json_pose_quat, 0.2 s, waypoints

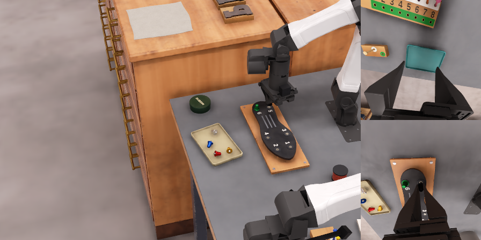R 287 -378 842, 1 0 -100, -97 -23 -1, 12. L 396 294 889, 1 -4 -100, -4 100 -4, 75. Camera 725 1032 2048, -8 -75 -66, -99 16 -6
{"right": {"position": [0.287, -0.378, 0.842], "rotation": [0.003, -0.785, 0.620, -0.007], "gripper": 0.012}, "left": {"position": [0.396, 0.294, 0.889], "rotation": [0.002, -0.020, 1.000, -0.020], "gripper": 0.075}}

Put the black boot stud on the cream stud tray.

{"right": {"position": [0.285, -0.378, 0.847], "rotation": [-0.001, -0.785, 0.620, -0.002], "gripper": 0.002}}
